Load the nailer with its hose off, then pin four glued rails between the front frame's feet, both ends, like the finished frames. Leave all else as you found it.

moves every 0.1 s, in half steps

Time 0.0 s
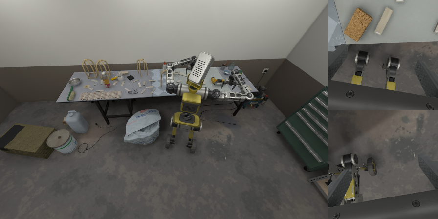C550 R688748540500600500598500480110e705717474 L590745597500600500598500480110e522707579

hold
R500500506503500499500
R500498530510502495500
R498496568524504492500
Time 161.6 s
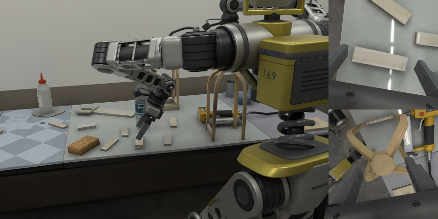C519 R560565557500600500495500600070e630511570 L472626540450587498495500600110e456543494

R500546500 L502542501
R500542500500502500460 L502534501
R501526498500500500460 L501520498
R500508500500500500460
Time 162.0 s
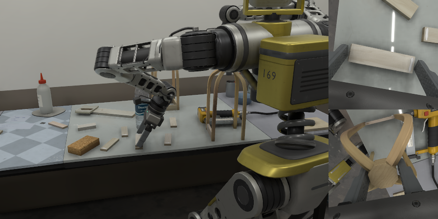C519 R559572557500600500495500600044e630515572 L473632540450587498495499600110e458547496

R500500500500500500490 L500500500
R500500500500500500490 L500500500498500499460
R500500500500500500490 L500500500498500499460
L500498500500500500460
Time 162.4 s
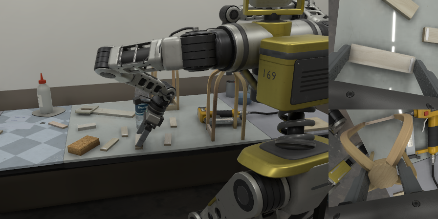C519 R560572557500600500495500600044e630515572 L473632540450587497495500600103e458547496

L500500500500500500490
L500500500500500500490
L500500500500500500490
R501498498
R510490489500506500500
R519482478500512500500 L502496501
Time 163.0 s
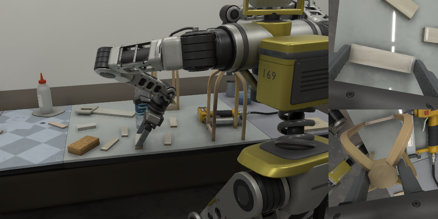C519 R560571556500600500497500600044e631515571 L473632540450587497495500600103e458547496

R530482475500522500500 L504472502501500498500
R536488476500534500500e534484490 L514452503501500489500e488468492
R528494483500546500500e525484490 L543458508501500467500
R516498490500554500500e514488494 L575476514502500445500
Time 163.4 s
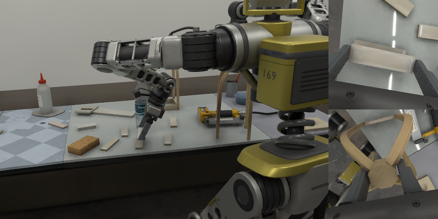C519 R567569551500600500521500598044e637512570 L477624541460592498495500600103e455542493

R504500495500560500500e506490496 L593490519503500435500
R501500498500562500500 L602496519502500432500
R500500500500564500500 L606498520503500430500
R499498502499564502500 L606498520504500428500
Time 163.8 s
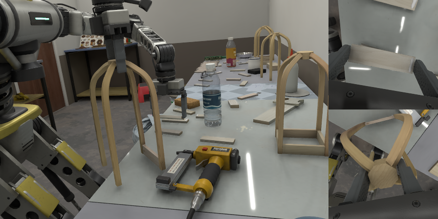C517 R471522409500600500543500410044e457464339 L496576474496600492592500461103e466499539

R502498500502564500500e492484500 L472498396434500528500
R500500500500564500500 L474498396434500528500
R500500500500564500500 L474502400434500528500
R500500500500564500500 L474510406436500528500
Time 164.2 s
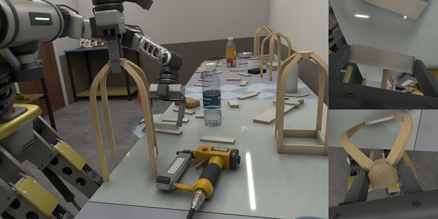C517 R471522409500600500496500400044e455461339 L491576452477582447592500460103e463510538

R500500496500560500500 L476520414438500528500
R502500492500556500500 L478528420444500524500
R502502492500544500500 L478530434464498514500
R502500494500532500500 L480524448486498506500
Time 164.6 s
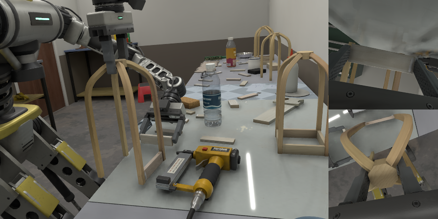C517 R471523408500600500457500410044e454460338 L486581435466551421592500460103e460527529

R500500496500516500500 L488514472496500502500
R500500498500506500500 L494506490
hold
hold
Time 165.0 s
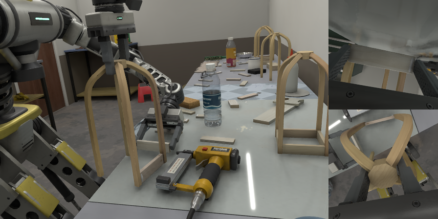C517 R471523408500600500450500413044e454460338 L484583431466549420592500461103e460529527

hold
hold
L498506492
L494514484
L494518486
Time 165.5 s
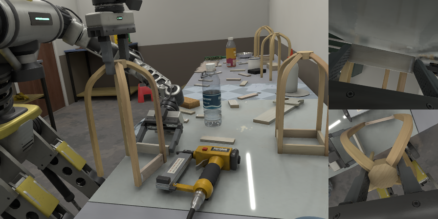C517 R471523408500600500450500413044e454460338 L484584429466550420592500460103e460530525

L496516492
hold
L500504498500500500510
hold
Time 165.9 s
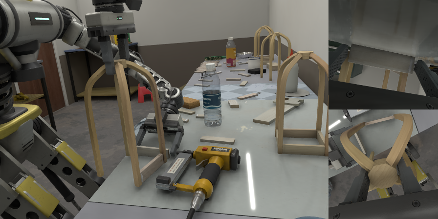C517 R471523408500600500450500413044e454460338 L484586429466550420592500461110e460531524

L500500500
hold
L500496502502500498500
L508482516504500498500
L516468524510500496500
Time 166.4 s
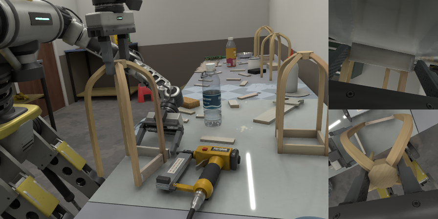C517 R471523408500600500450500413044e454460338 L484585430466551421592500461110e460530525

L516466506526500488500
L512472480540500482500
L510478474538500482500e554430472
L508484482530500488460e540444472
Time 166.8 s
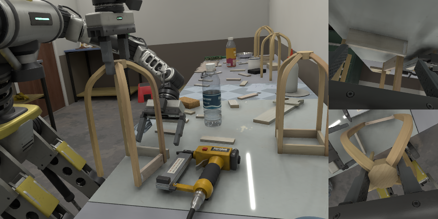C517 R471523408500600500450500413044e454460338 L487578428473571435592499460110e469517524

R500498500 L506492492516500494460
L502496496506500498460
L500500500502500500460
L500500500500500500469
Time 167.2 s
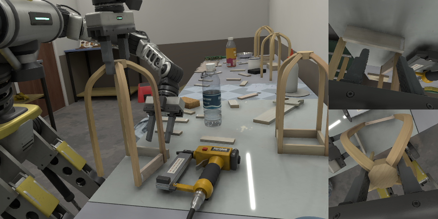C517 R471523408500600500450500413044e454460338 L488577427475577441592500460032e471513521

hold
hold
hold
R504500512
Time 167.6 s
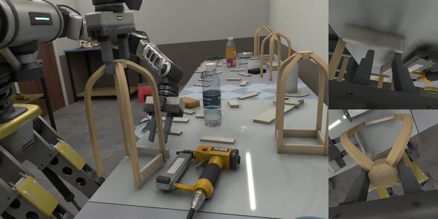C517 R471523408500600500450500413044e454460338 L488577427475577441592500461030e471514521

R510500526
R512500532
R512498530500498500500e516490528
R514498518
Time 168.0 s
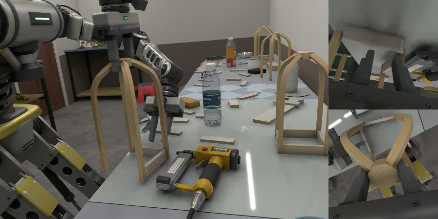C517 R474522414500600500451500413044e458458344 L488577427475577441592500460030e471514521

R514498504
R512500498500496500500
R510500500500494500500
R508500502500492500500
